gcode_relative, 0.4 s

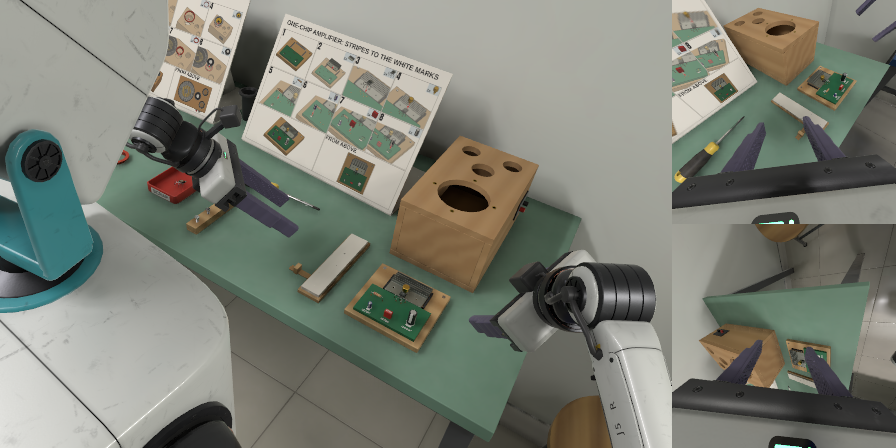R 535 -262 928, 50 38 -78, -86 27 -43, 80. L 490 111 909, 57 -44 -69, -61 -79 0, 70. Base. Camera -27 -328 1469, 64 41 -65, 60 -79 9

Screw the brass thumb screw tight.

T1 G91 G1 X-0.6 Y-2.8 Z1.0 A0.2 B-0.6 C0.0 S79.7
